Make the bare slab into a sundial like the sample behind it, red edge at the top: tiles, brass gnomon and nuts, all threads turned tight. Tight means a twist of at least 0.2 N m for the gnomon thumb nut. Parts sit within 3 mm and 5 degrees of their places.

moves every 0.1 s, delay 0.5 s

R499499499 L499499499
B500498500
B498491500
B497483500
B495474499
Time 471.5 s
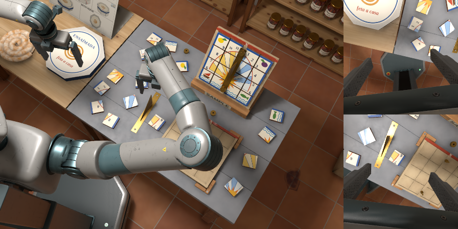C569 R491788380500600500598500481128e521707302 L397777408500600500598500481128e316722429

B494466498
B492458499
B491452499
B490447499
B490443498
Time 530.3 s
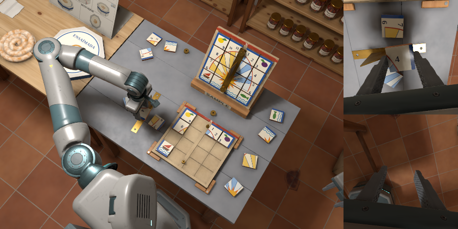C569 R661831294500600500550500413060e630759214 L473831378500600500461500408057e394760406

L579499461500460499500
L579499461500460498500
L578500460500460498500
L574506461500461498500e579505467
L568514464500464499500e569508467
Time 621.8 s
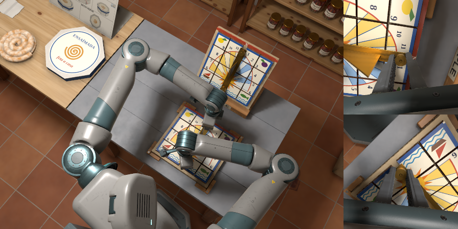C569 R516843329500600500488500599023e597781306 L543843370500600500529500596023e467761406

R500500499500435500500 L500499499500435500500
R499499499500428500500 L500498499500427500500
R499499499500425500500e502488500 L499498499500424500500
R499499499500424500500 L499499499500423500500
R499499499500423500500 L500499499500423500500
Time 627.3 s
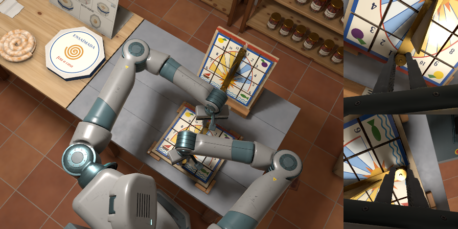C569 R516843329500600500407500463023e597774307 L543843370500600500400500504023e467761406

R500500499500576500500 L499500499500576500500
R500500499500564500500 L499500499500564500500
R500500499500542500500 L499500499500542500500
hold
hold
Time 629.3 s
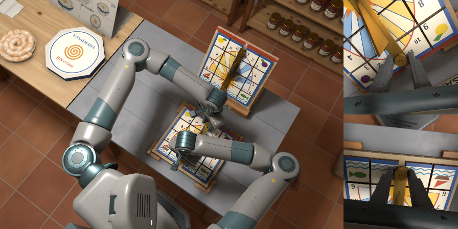C569 R516844329500600500413500550033e597777307 L543843370500600500440500580033e467761406

R500499499500423500500 L499499499500423501500
R500499499500423500500 L500499499500423501500
R500500498499423500500 L500499499500423501500
R500499499499423500500 L500499499500423500500e502502499
R499499499500423500500e501489500 L500499499500424500500
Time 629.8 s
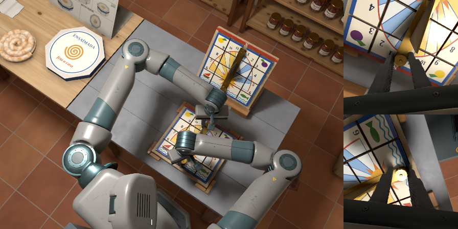C569 R516844329500600500414500448033e597773307 L543844370500600500401500487033e467762406

R500499499500424500500 L499499499500424500500
R499499499500423500500 L499499499500423500500
R500499499500423500500 L500499498500423500500
R500499500500423500500 L500499499500423500500e501503500
R500499499500423500500 L500499499500423500500
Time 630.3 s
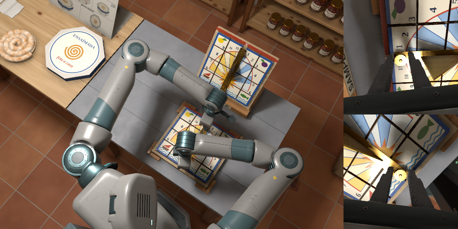C569 R516844329500600500504500400033e597768308 L543843370500600500464500407033e467762406

R500500499500427500481 L500499499500427500481
R500500499500447500500 L499499499500447500500
R500500499500470500500 L499500499500469500500
hold
R500500499500500500500e499497500 L499500499500499500500
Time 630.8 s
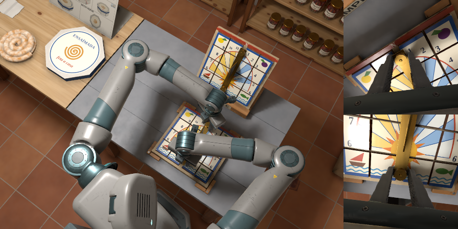C569 R516843329500600500589500455033e597764308 L543843370500600500563500423033e467763406

R500500499500522500500 L499500499500522500500e501498500
R500500499500544500500 L499500499500545500500
R500500499500562500500 L499500499500563500500
R500500499500570500500 L499500499500571500500e501499500
R500500499499574500500 L499500499500574500500
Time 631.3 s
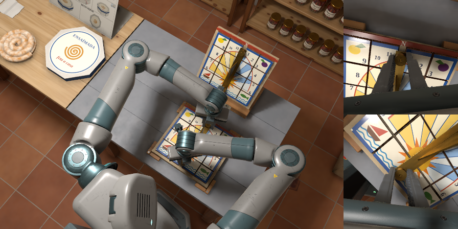C569 R516843329500600500598500520024e597763308 L543843370500600500598500480025e467764406

R500500499499575500500 L499500499500574500500
R500500499500575500500e502509498 L499500499500574500500e502499500
R500500499500574500500 L499500499500574500500
R500500499500574499500 L499500499500575500500
R500500499500574500500 L499500499500575500500
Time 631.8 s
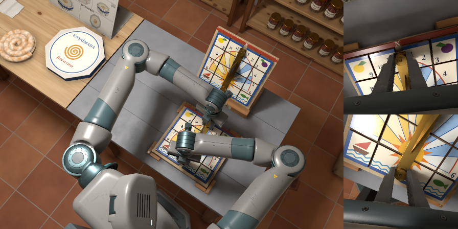C569 R516843329500600500594500465024e597764308 L543843370500600500572500430025e467763406

R500500499500575500500 L499500499500574500500e501500499
R500500499500575500500 L499500499500574500500
R500500499500575500500e500511498 L499500499500574500500
R500500499500574500500 L499500499500575500500e502497499
R500500499500574500500 L499500499500575500500
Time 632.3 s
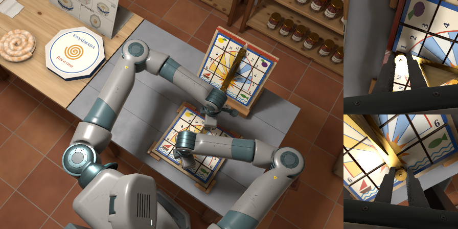C569 R516843329500600500518500402024e597768308 L543843370500600500477500403025e467762406

R500500499500574500500 L499500499500575500500
R500500499500575500500e500511498 L499500499500574500500
R500500499500574500500 L499500499500574500500
R500500499500571500500e501507498 L499500499500570499500e501499500
R500500499500566500500 L499500499500565499500
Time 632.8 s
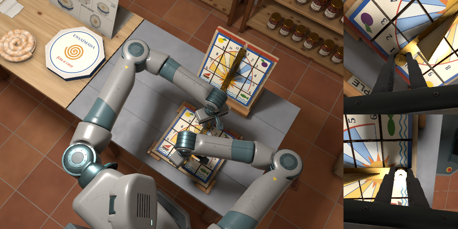C569 R516844329500600500425500434024e597772307 L543843370500600500405500469025e467762406

R500500499500556500500 L499500499500555499500
R500500499500545500500 L499500499500544500500
R500500499500529500500 L499500499500529500500
hold
hold
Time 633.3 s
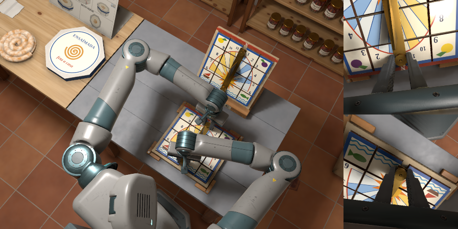C569 R516844329500600500404500528024e597776307 L543843370500600500424500565025e467762406

hold
hold
hold
R500500499500501500500
R500500499500505500500
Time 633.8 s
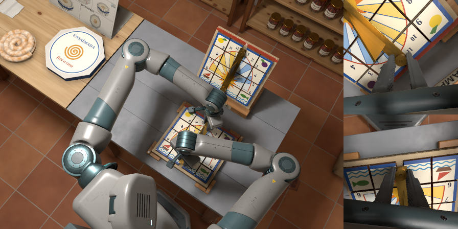C569 R516844329500600500435500576023e597778306 L543844370500600500470500595025e467761406

R500500499500521500500
R500500499500537500500
R500500499500544499500
R500500499500541499500
R500499499500529500500
hold
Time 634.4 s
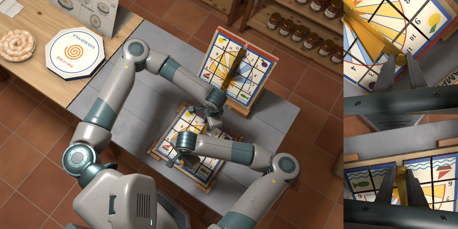C569 R516844329500600500437500577023e597779306 L543844370500600500471500596025e467761406

hold
hold
hold
hold
R500499499500501500510 L500500499500501500510
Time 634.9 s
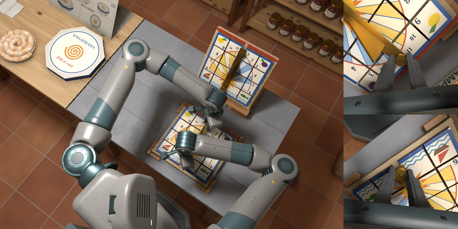C569 R516844329500600500479500598025e597781306 L543844370500600500472500596025e467761406

R500499499500501500508 L500500499500500500508
hold
hold
R500494499 L500493499
R500484499 L500483499
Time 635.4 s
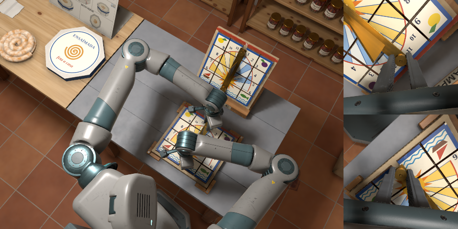C569 R516844329500600500484500599025e597782306 L543844370500600500472500596026e467761406

R505472497500500500525 L497471504500499500527
R514463493 L492463512500497500500
R530463487 L483463527500493500500e472477508
R549469480 L473469545500489500500
R566478474 L464478561500485500500
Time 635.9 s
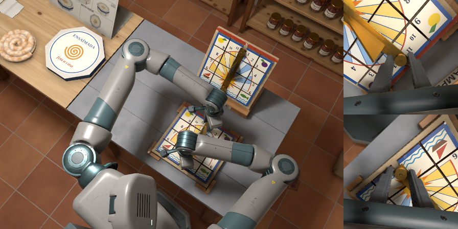C569 R516843329500600500485500599034e597782306 L543843370500600500472500596033e467761406

R577488469 L458488571500483500500
R583494467 L455494576500482500500e440501511
R584498465 L453497578501481501500e443503508
R585499465 L454499576501481501500e451503505
R585499465 L456500573501482501500e457502502
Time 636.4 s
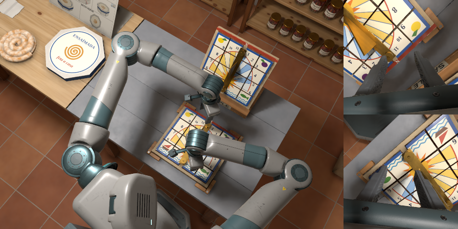C569 R527830325500600500485500599060e604773300 L537830380500600500464500593060e460754408

R584499466e519496405 L462503563501485500500
R580500468e512494412 L471508549501488500500
R569503472 L481509531501492500500
R552509478 L489508517
R534510486
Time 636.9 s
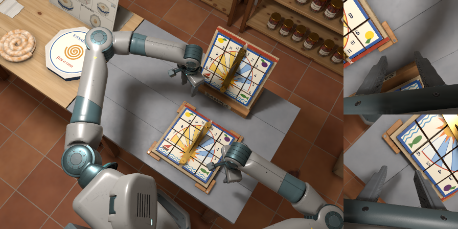C569 R560828313499600500485500599060e625771265 L519828410500600499442501581060e436754412

R518507492
L499499500500500500500
L499499499
R500499499500500499500
L499499499
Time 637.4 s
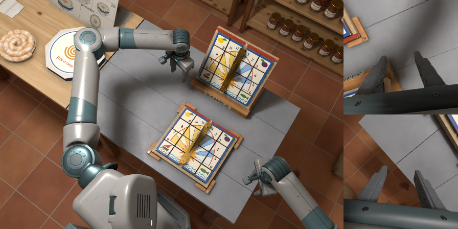C569 R588830303499600500485500599060e631770231 L510831426500600500431500573060e426755412

hold
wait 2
R498499500
L499499500
R498499500
hold
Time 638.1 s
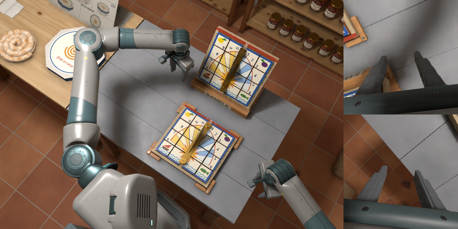C569 R592831302500600500485500599060e631770227 L509831426500600500431500572060e425755412

hold
L499499499
hold
hold
hold
hold
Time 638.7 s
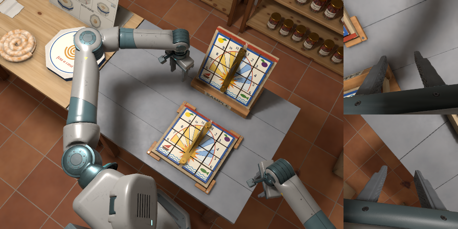C569 R591831302500600500485500599060e631770227 L509831427500600500431500572060e425755412

hold
hold
hold
hold
hold
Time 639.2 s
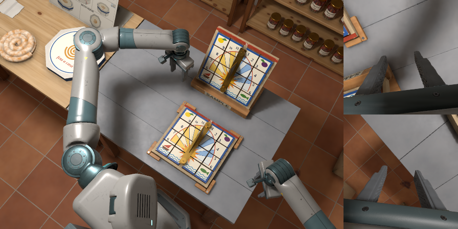C569 R591831302500600500485500599060e631770227 L509831426500600500431500572060e425755412

done
